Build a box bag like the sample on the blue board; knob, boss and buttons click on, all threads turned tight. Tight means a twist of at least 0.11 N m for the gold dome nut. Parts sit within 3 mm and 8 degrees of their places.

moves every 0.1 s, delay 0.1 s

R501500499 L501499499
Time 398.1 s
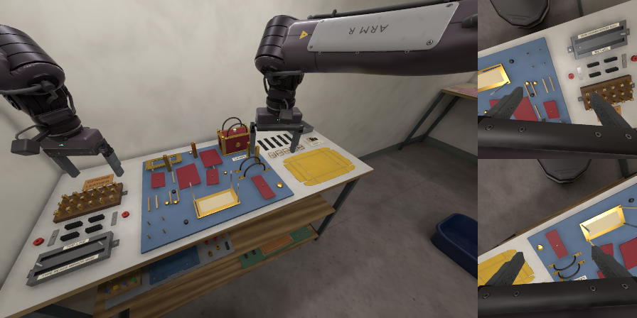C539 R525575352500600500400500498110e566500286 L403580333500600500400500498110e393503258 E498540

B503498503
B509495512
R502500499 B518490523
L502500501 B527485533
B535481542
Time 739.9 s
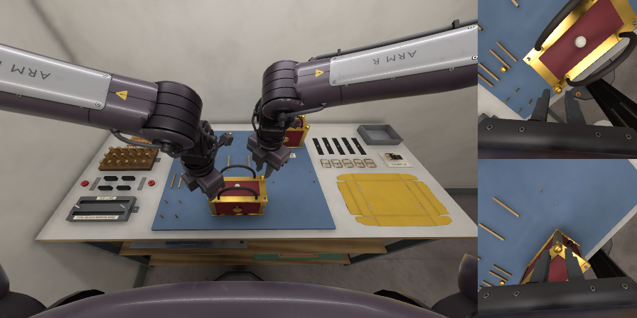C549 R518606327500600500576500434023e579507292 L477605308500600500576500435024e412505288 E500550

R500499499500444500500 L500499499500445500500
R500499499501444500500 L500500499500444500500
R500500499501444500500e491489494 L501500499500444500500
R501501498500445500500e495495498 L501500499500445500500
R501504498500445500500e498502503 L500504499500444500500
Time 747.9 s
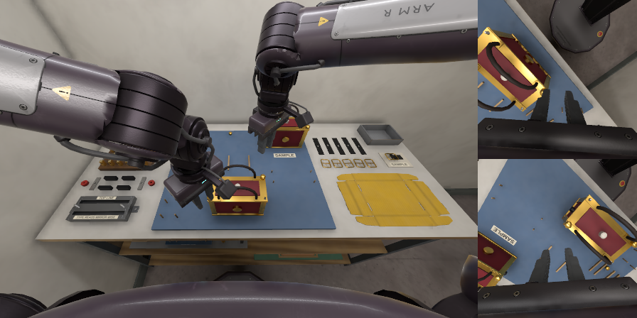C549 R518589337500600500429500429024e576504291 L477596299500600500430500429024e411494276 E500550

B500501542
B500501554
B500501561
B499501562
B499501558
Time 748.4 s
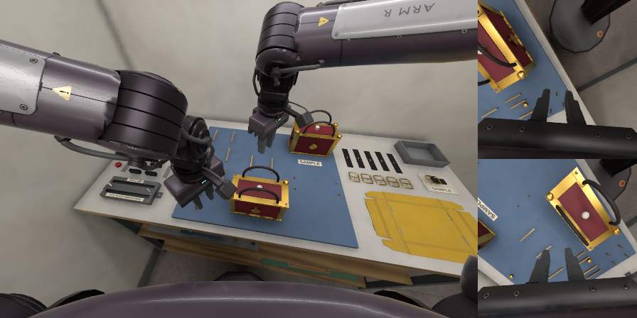C550 R518589337500600500429500429024e577503290 L477596298500600500430500429024e412494275 E500550

B500500549
B500500535
R502500500 B500500518
hold
hold
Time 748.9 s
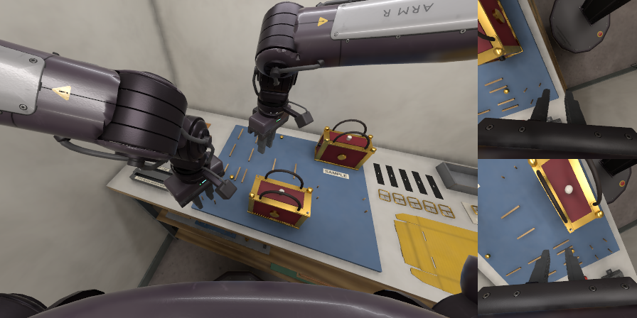C549 R519589337500600500429501429024e577504291 L477596299500600500430500429024e412494276 E500550

hold
hold
hold
R500500499500500500503
R502502502501497500500 L498499500500497500500
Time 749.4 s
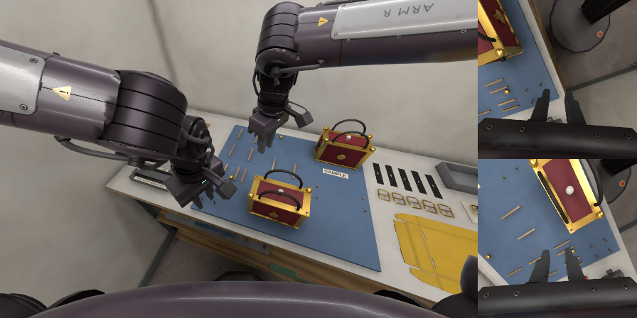C549 R518589337500600500429500429024e576504291 L477596299500600500430500429024e412494276 E500550

R504504507502493499500 L497499501500492499500
R508509513503487498500 L494500503500485499500
R511514520504481498500 L490500504500479498500
R514518528505475497500 L487499506500472497500
R517521534506470495500 L484499507499466497500
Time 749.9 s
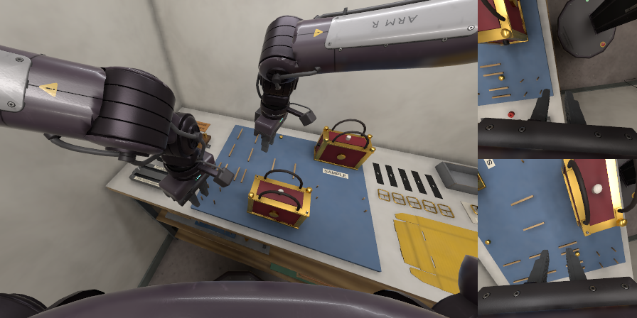C549 R522594345502600506449506414027e575505292 L474596301503600500451501413024e407496275 E500550

R518523538507466494500e495513511 L483499508498463497500e476519500
R519524539507465493500e500523516 L483499509498462497500e477520499
R520525539507466492500e504530518 L483499509498462497500
R521525538506466491500e503530516 L483498508498463497500
R521524538506466489500e500529514 L483498508497463497500
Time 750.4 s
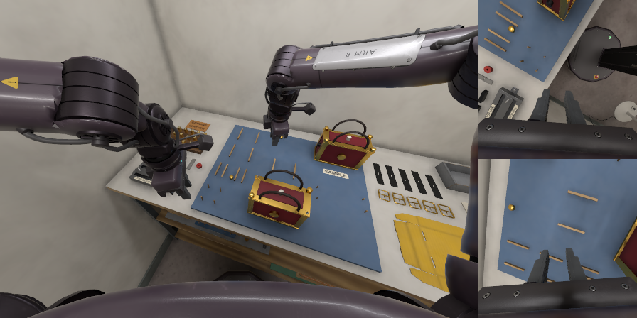C550 R533608366507598520512519403027e575514298 L464596306509600500521498402024e394505272 E500550

R520524538506466488500e498529513 L483498508496462497500
R520524538505466487500e495527512 L483499508496462497500
R520524539505467486500e492526511 L483499508495462497500
R519523538505468486500e492529511 L483499509495463496500
R518522535504470486500e492531510 L483499509494463496500
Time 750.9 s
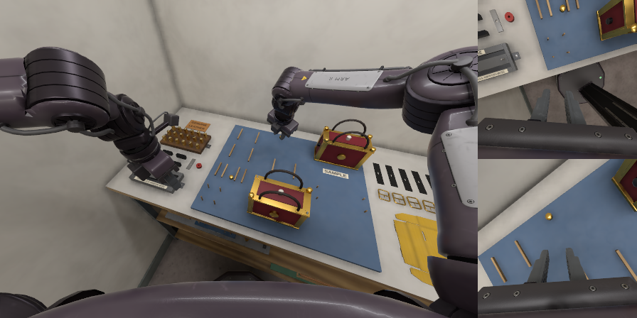C550 R545623390513592536577514437027e573531306 L453596312516599501584487448024e383515266 E500550

R516519530503474487500e492530508 L483498508494463497500
R512515523503480490500e491522506 L483498508493463497500
R508509515502487493500e492515503 L483498508493463497500
R505504509502492496500e494511503 L483498508493463497500
R503501503501496498500e496507502 L483498508492463496500
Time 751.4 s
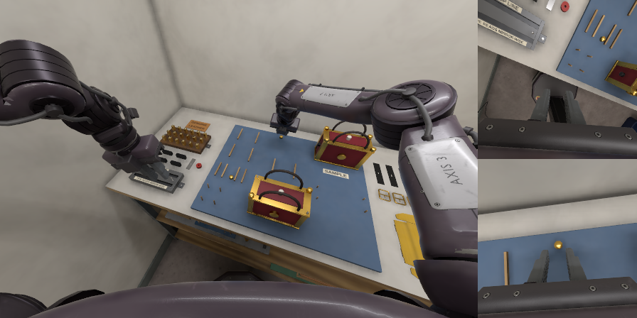C550 R551631402515589544594501466027e570540308 L444595316522598501597478512024e378521261 E500550

L484499508491463496500
L484499508491463497500
L484498508491463497500
L483498508490463496500
L483498508490464496500
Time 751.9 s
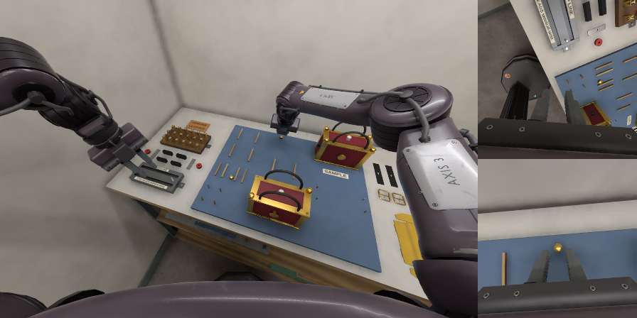C550 R551631403515588545595500468027e570542308 L434595322529596502556481581024e374529257 E500550

L484499508489465496500e500502500
L485499508489466496500e500500500
L488498507491471497500
L490498505493477498500
L493499502495485499500
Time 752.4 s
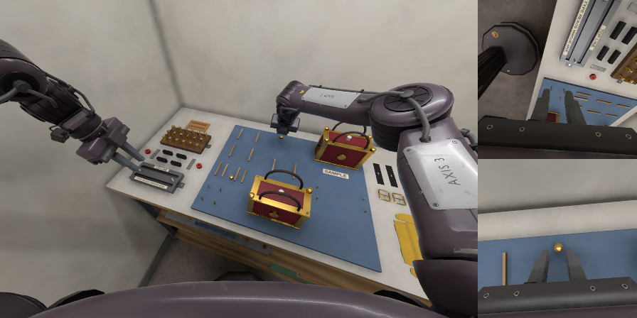C550 R551631403515588545595500468027e571542308 L426594327533594503504495600024e373531256 E500550

L497499501497491499500
L500499500
L501499499500499500500
hold
hold
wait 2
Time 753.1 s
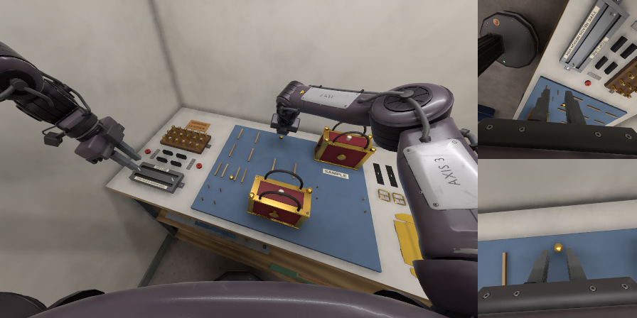C550 R551631403515588545595500468027e571542308 L424594328534594503492500600024e373532256 E500550

R502500498
L502498498
hold
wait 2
R501501500
R502504501
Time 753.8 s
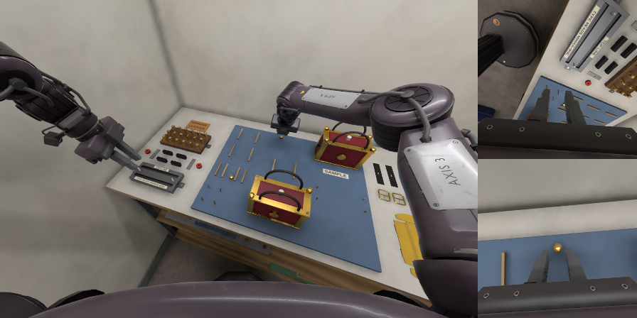C550 R552632403515588545595500468027e571542308 L425594327534594503492500600024e372532256 E500550

R503509503
R503512505
R503514505
R504513505e490521503
R503510503 L501499499
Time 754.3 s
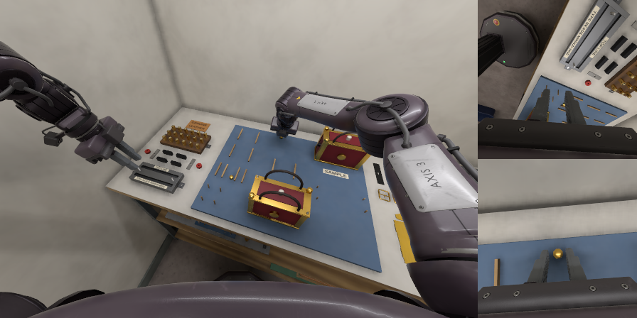C550 R553638406515588544595500468027e567549309 L425594327534594503492500600024e373532256 E500550

R503506501
hold
hold
R501499498500500500473
hold
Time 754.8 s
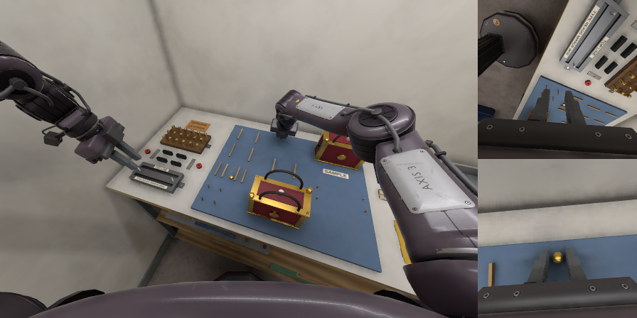C550 R553640407515588544595500468027e566551310 L425594327534594503492500600024e373532256 E500550

hold
hold
hold
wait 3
R501493498
R501485498
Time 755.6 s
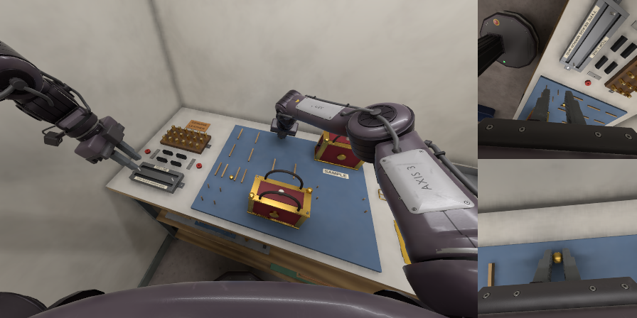C550 R553640407515588544595500468016e566551310 L425594327534594503492500600024e373532256 E500550

R501476496
R502468491
R502463482
R501463474
R501463470
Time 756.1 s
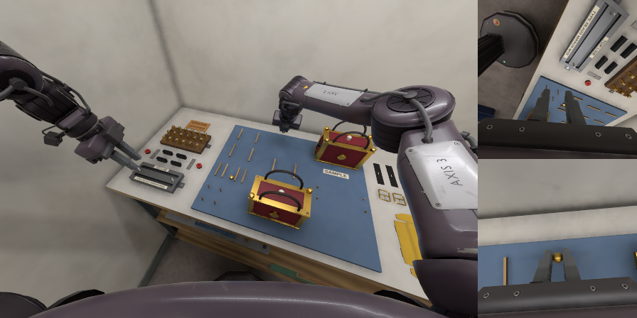C550 R553624402515588545595500468016e577537306 L425594327534594503492500600024e373532256 E500550

R501462469
R500462469
R500463469
R500465468499498500500e516479484
R500468466498496500500e515480484
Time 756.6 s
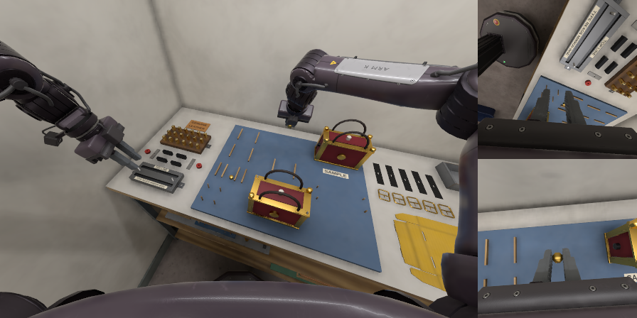C550 R553603385515588545595500469016e589524297 L425594328534594503492500600024e373532256 E500550

R500475464495490499500
R500483463493484498500
R499491460491477498500
R498497458490471498500
R497500457491468499500
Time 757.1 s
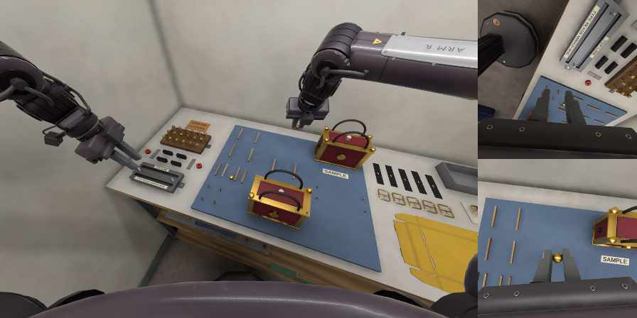C550 R551593365505592538600495499016e601519286 L425594328534594503492500600024e373532256 E500550

R497501457491467499500
R497501457492467500500e519502480
R497501457494466502500e519504478
R497500457495466503500
R497500456496466504500
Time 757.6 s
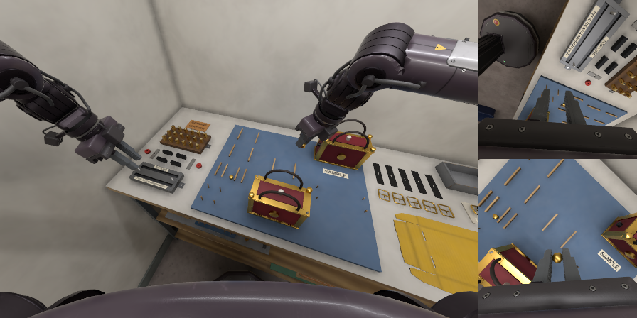C549 R549593342485596523581498559016e614522273 L425594328534594503492500600024e372531256 E500550

R497500456498466505500
R497500457499466506500
R497499457500466506500
R497499457501467507500
R497499457502468509500e513515476
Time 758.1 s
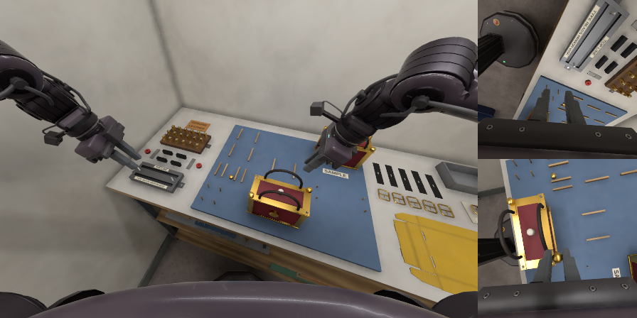C549 R547593319467594506528504596016e623531260 L425594328534594503492500600024e372531257 E500550

R497500457502469510500
R498507460503475508500
R499515465502483506500
R500518478501491504500
R500518492
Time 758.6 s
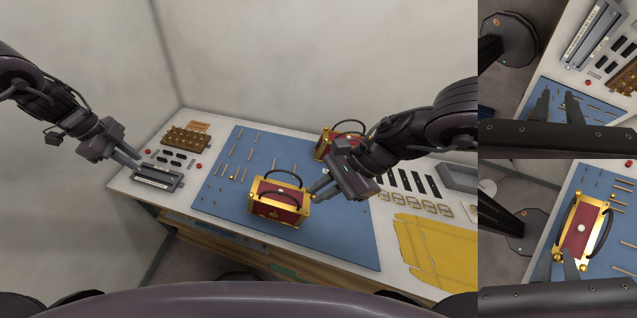C549 R546598298454588492482500598016e628542248 L425594328534594503492500600024e372531257 E500550

R500514498
R500509499
R500504499
hold
hold
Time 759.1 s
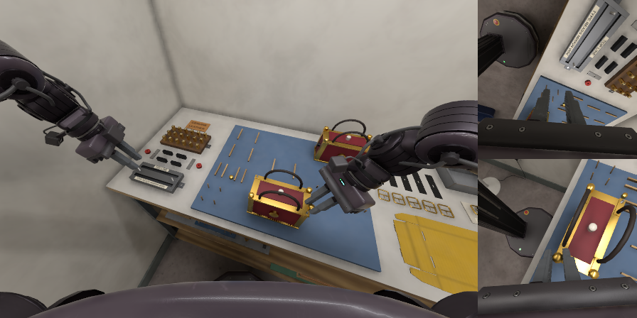C549 R546604297454588491482500598016e629543248 L425594328534594503492500600024e372531257 E500550

hold
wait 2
R500500500
R499499500
hold
hold
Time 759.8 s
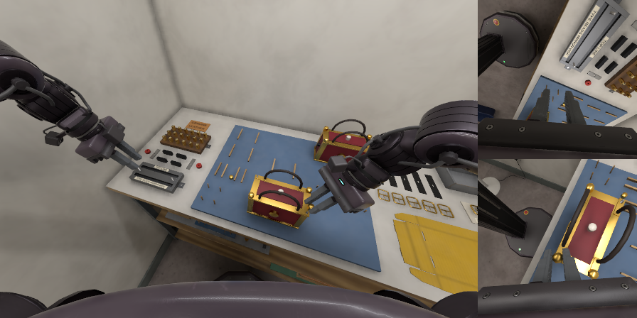C549 R545603297454588491482500598016e629542248 L425594328534594503492500600024e372531257 E500550

hold
hold
R501500499
R501500498
R501500498
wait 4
R501501499
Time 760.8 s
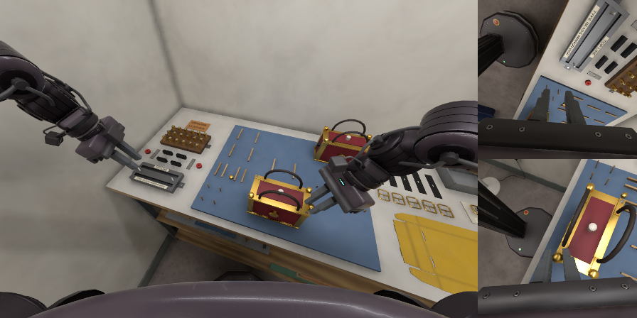C549 R546604297454588491482500598016e629543248 L425594328534594503492500600024e372531257 E500550

R501503498
R500504498
R500504499
R500505499
R500505499
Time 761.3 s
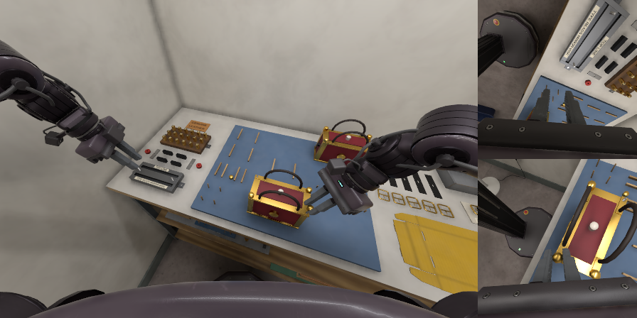C549 R546606297454588491482500598016e629543248 L425594328534594503492500600024e372531257 E500550

R501505499
R501504499
R500504499
R500505499
R500505499
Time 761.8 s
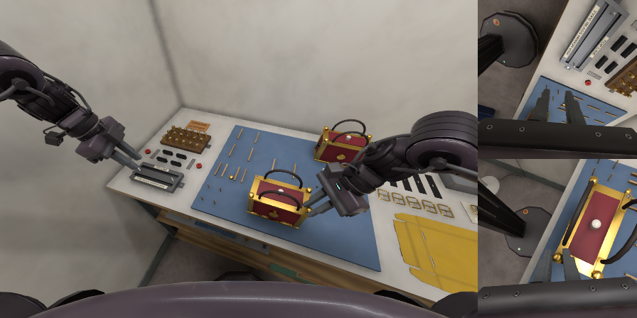C549 R546609297454588491482500598016e629544248 L425594328534594503492500600024e372531257 E500550

R500504499
R501504499
R501504499
R501503499
R500500499
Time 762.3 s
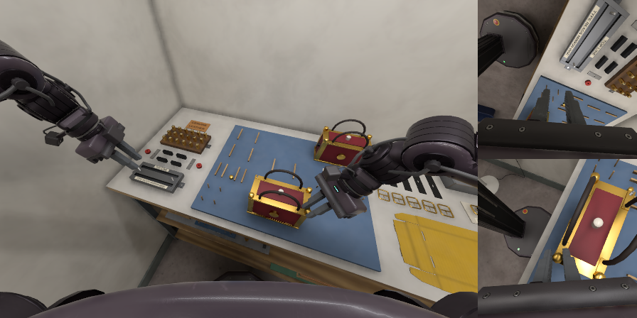C549 R546611297453588491482500598016e629544248 L425594328534594503492500600024e373531257 E500550

hold
R501500499
hold
hold
hold
R501500499500500499510
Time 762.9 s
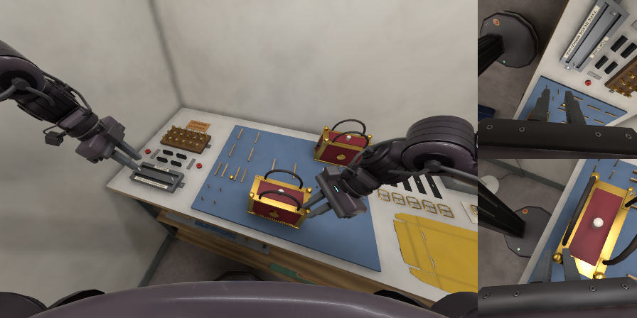C549 R546611297454588491482500598016e629544248 L425594328534594503492500600024e373531257 E500550

R501500499500500499508
hold
hold
hold
hold
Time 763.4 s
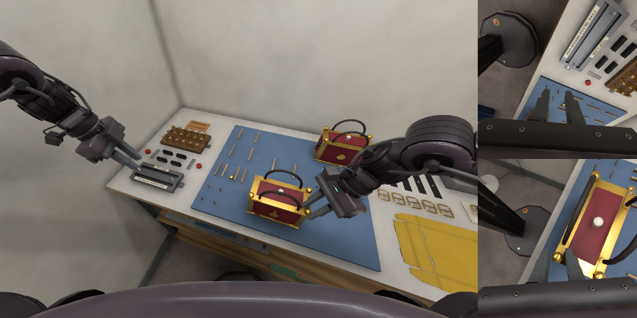C549 R546611297454589491482500598024e629544249 L425594328534594503492500600024e372531257 E500550

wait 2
R503493499 L504502500500501501504
R506487500500501500500 L509504501
R510483502498504500500 L517508503501503502500
R513481504496509499500 L526513506502505504500
R512485507491519498500 L535519509502506506500
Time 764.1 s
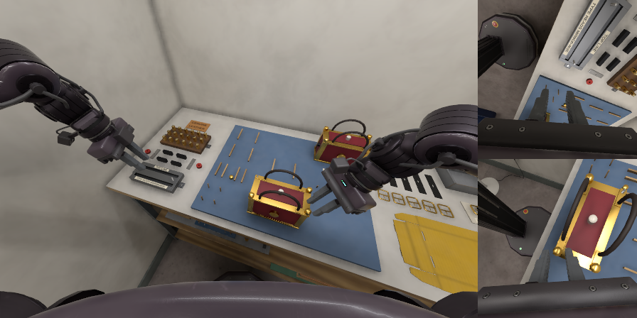C549 R550604299454589492489503599024e629544246 L432598330531595503497498600028e375529263 E500550

R510492509487528496500 L541522511502506506500
R510496510485532496500 L545524512501507506500e530484542
R509497509485533496500 L546525512501508507500
R509496510486533496500 L547525511502508507500
R509496510486533496500 L547525512502508507500
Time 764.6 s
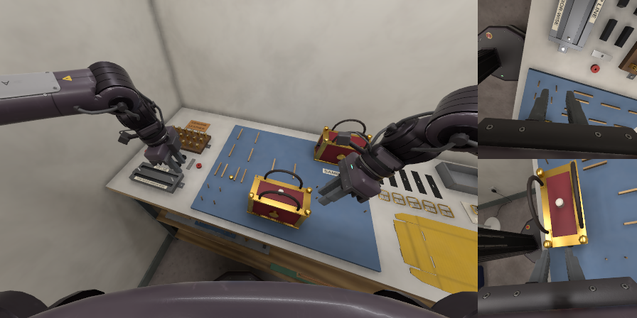C549 R554601303456590494541526587024e629543247 L454611336519598501510497599028e388522280 E500550

R508496509486533496500 L546525512501508507500
R508496509486534497500 L546525512501508507500e556503538
R509496509486534497500 L545524512501508506500e558505532
R509496509486534497500 L543523511500508506500
R507496510486533497500e499491506 L535519508500507505500
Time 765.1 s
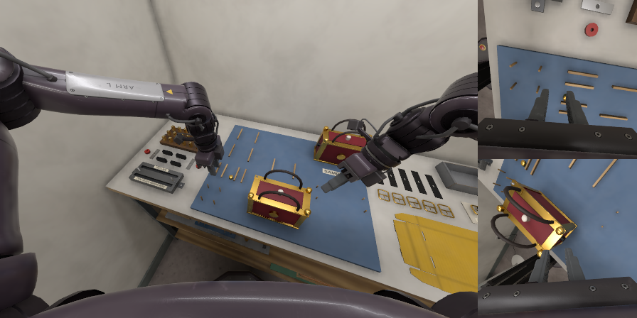C549 R560599310459591497587540528024e628542249 L482626344505600500527499596028e422524304 E500550

R507496510486534497500 L527514506501505504500
R507495509487534497500 L516509504501503502500
R507496509487534498500 L509505502500502501500
R507496509487534498500 L503502501
R508496509487534498500 L501500500
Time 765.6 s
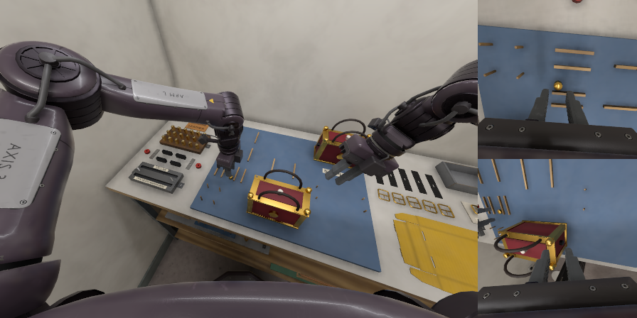C549 R565597316461592499584535459024e627539252 L491631346500600500533500594028e435528308 E500550

R508496510488534498500
R508497510488535498500
R508496509488535498500e497492506
R508496509488534499500e497490505
R507496510489533499500
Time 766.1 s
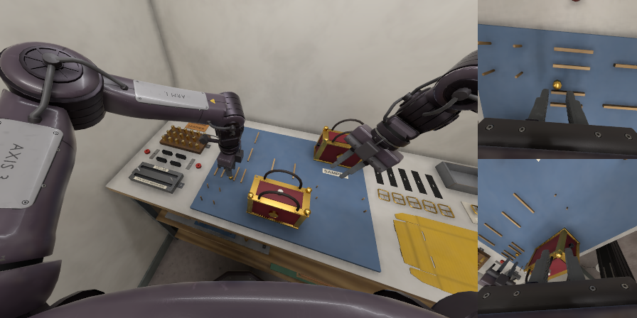C550 R570596322464593502539517410024e626537254 L491631346500600500533500594028e435528308 E500550

R507497509489532499500
R506497507491527499500
R504497505493521499500e497494506
R503497503495515500500e497492504
R501498501498509500500
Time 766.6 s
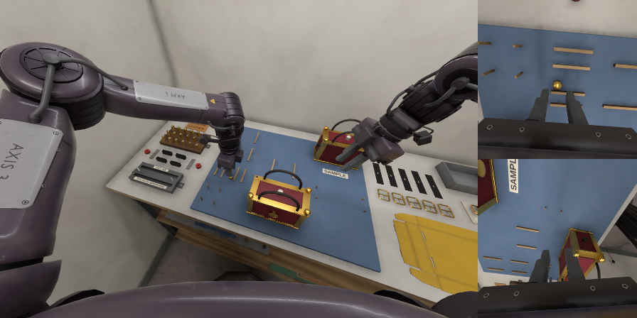C550 R573595326466594503496502400024e625536255 L491631346500600500533500594028e435528308 E500550

R500499500499504500500
hold
hold
hold
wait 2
R497499498 L497499498
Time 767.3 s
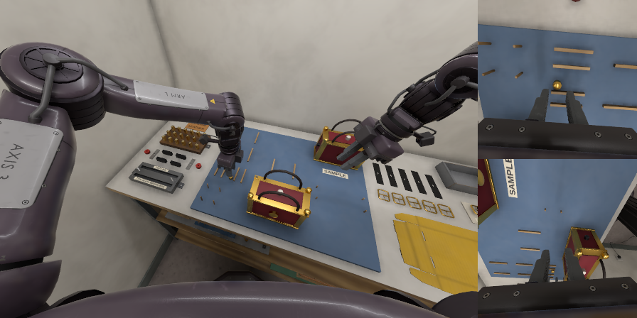C550 R574594326466594503491500400024e625535256 L491631346500600500533500594028e435528308 E500550

R497499497 L496500499
hold
hold
hold
L499501498
R499499499 L499505498
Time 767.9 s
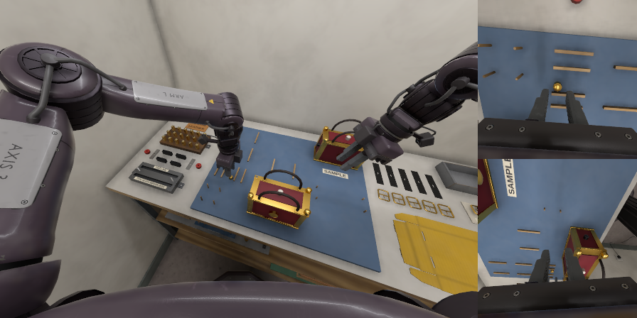C550 R573594326466594503491500400024e625535255 L490632346500600500533500594028e435528308 E500550

L499510499
L499514500
L499516499
L499515499501500500500
L499511499
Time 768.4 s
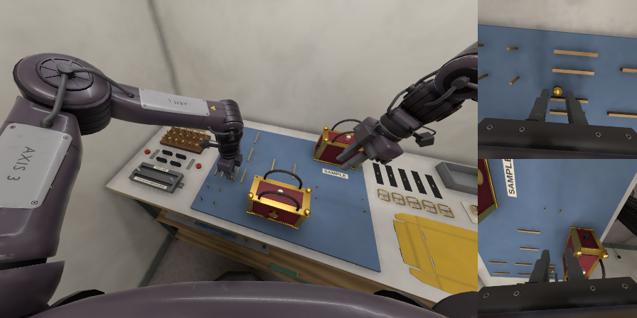C550 R573594326466594503491500400024e625535255 L490639346500600500533500594028e436533309 E500550

L500506499
L499503498
hold
L499499499
L499499499500500500472
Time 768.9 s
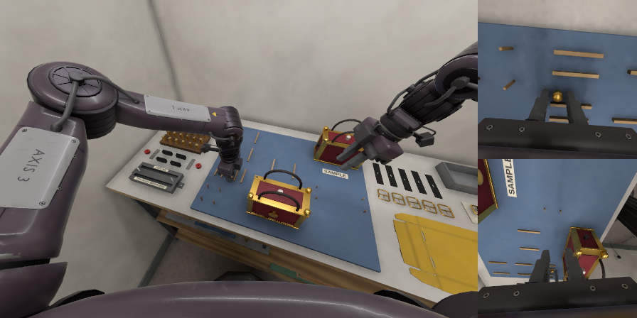C550 R573594326466594503491500400024e625535255 L491641346500600500533500594028e436534309 E500550

hold
hold
hold
hold
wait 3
L499491499
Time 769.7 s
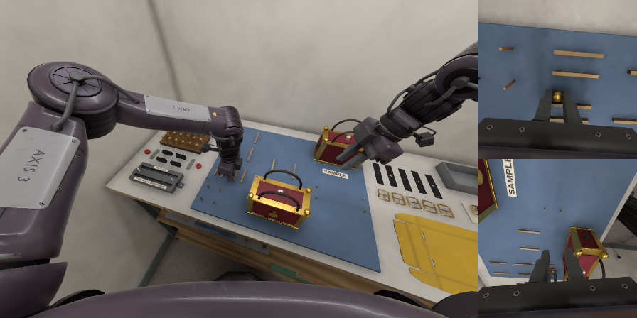C550 R573594326466594503491500400024e625535255 L491641346500600500533500594017e436534309 E500550

L500481499e501488497
L503468496500497500500e501481495
L507458492500492500500
L516455485500483500500
L525457479500474500500
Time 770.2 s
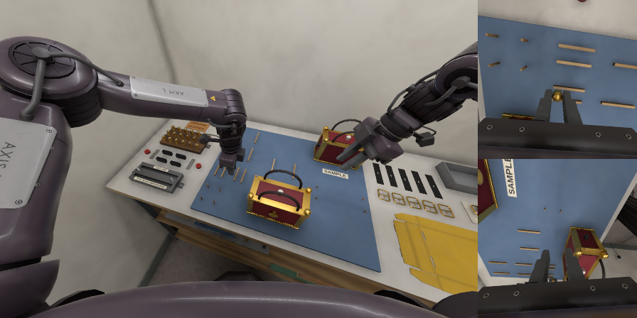C550 R573594326466594503491500400024e625535255 L495623343500600501519499598017e435525307 E500550

L530457475499469500500e515486496
L531459473499468500500e521477491
L530462474500470500500e524472487
L526469477500473500500e522477488
L517485485500481499500e516488493
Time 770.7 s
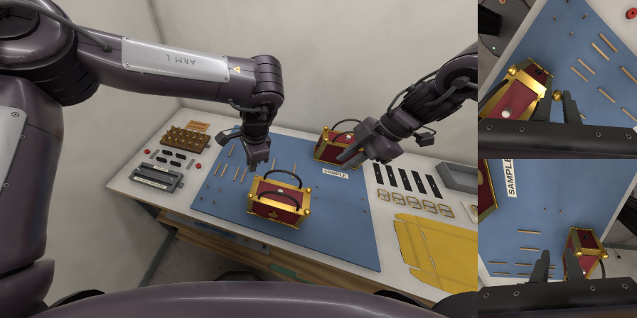C550 R573594326466594503491500400024e625535256 L510604331499600501468499595017e442515303 E500550

L508501492499490499500e510498498
L501508497
L499507500
L499504499
L499501498501500500500
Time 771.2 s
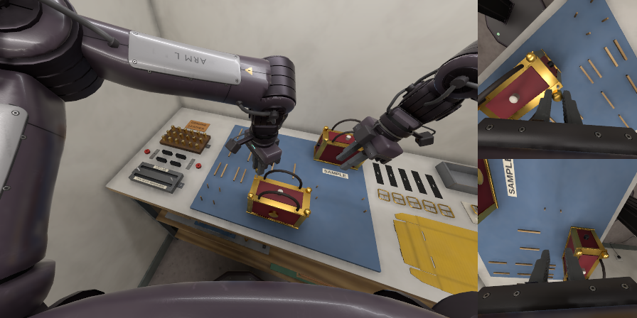C550 R573594326466594503491500400024e625534256 L514604328500600500455500589017e446512301 E500550

hold
L499499499
hold
L499501499
L499502499
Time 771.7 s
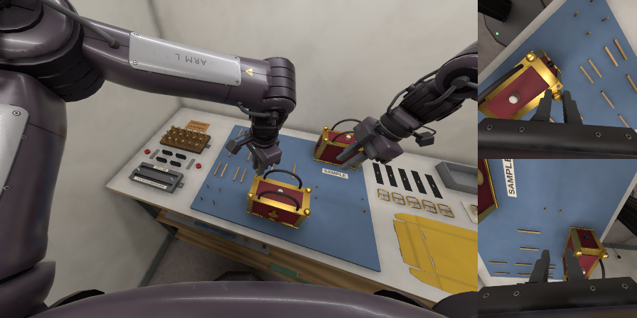C549 R573594326466594503491500400024e625535256 L514605328500600500455500589017e446512301 E500550

L498503499
L498504499
L498504499
L499505499
L499505499
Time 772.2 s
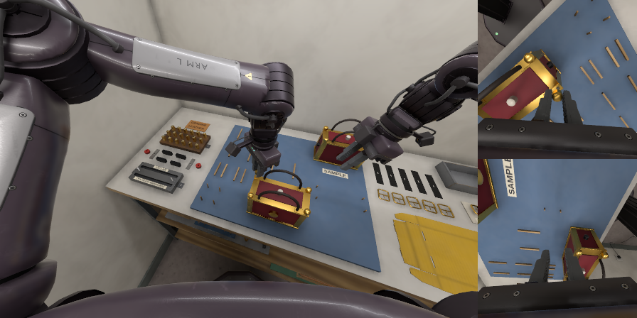C549 R573594326466594503491500400024e625535256 L514607328500600500455500589017e446513302 E500550

L499504499
L498504498
L498505498
L499505499
L499504499
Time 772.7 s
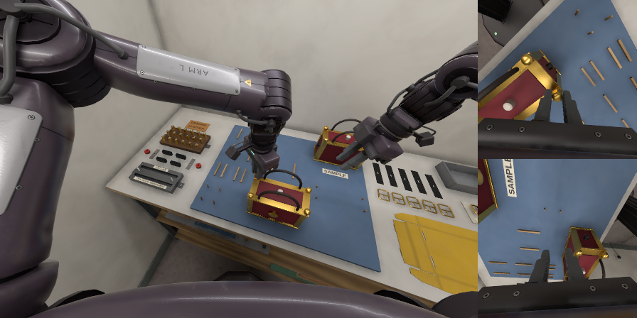C549 R573594326466594503491500400024e625535256 L513610328500600500455500589017e446515303 E500550

L499504499
L499504499
L499503498
L499503498
hold
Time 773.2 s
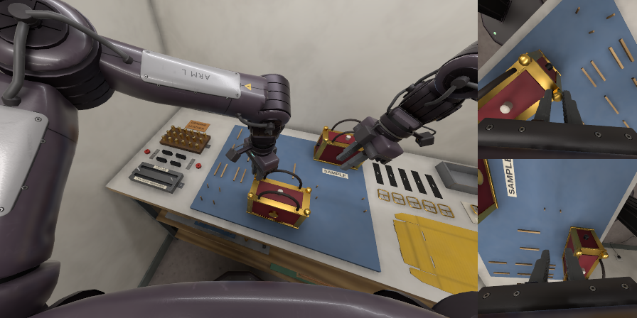C549 R573594326466594503491500400024e625535256 L514612328500600501455500589017e447516303 E500550

L499499499
hold
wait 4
L499499498500500500510
L499499498500500500507
hold
